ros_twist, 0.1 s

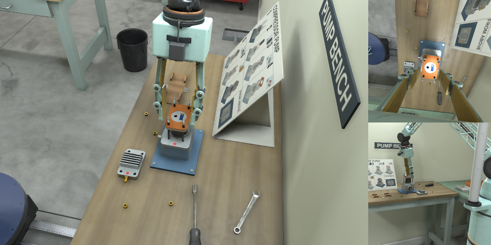R 912 158 168, 0 -22 -98, 100 -1 0, 68. Base. Camera 1027 -374 725, -12 67 -74, 98 20 2

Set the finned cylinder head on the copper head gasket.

twist: {linear: {x: -0.001, y: 0.000, z: 0.169}, angular: {x: 0.00, y: 0.00, z: 0.00}}
gripper: {position: 0.068}
cmd_vel: {linear: {x: 0.000, y: 0.000}, angular: {z: 0.00}}
